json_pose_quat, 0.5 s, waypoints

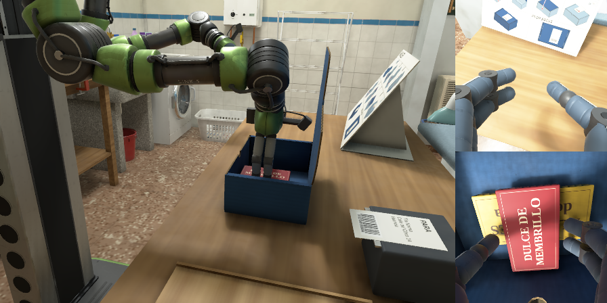R 590 -80 907, 0 1 -100, 0 -100 -1, 71, tips 0 -44 145, 12 44 147, -12 44 147. L 486 340 1064, 83 18 -53, 21 -98 0, 34, tips 0 26 146, 12 -25 147, -12 -25 146. Base. Camera 666 -734 1206, -22 90 -37, 97 25 3
{"right": {"position": [0.590, -0.080, 0.907], "rotation": [0.003, -1.000, -0.001, -0.001], "gripper": 0.071, "thumb": [0.000, -0.044, 0.145], "index": [0.012, 0.044, 0.147], "middle": [-0.012, 0.044, 0.147]}, "left": {"position": [0.486, 0.340, 1.064], "rotation": [0.052, -0.871, -0.090, -0.479], "gripper": 0.034, "thumb": [0.000, 0.026, 0.146], "index": [0.012, -0.025, 0.147], "middle": [-0.012, -0.025, 0.146]}, "base": [0.000, 0.000, 0.000]}

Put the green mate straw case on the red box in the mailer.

{"right": {"position": [0.588, -0.115, 0.983], "rotation": [0.134, -0.991, 0.000, 0.003], "gripper": 0.053, "thumb": [0.000, -0.035, 0.146], "index": [0.012, 0.035, 0.147], "middle": [-0.012, 0.035, 0.147]}, "left": {"rotation": [0.053, -0.871, -0.090, -0.480], "thumb": [0.000, 0.026, 0.145], "middle": [-0.012, -0.025, 0.147]}}
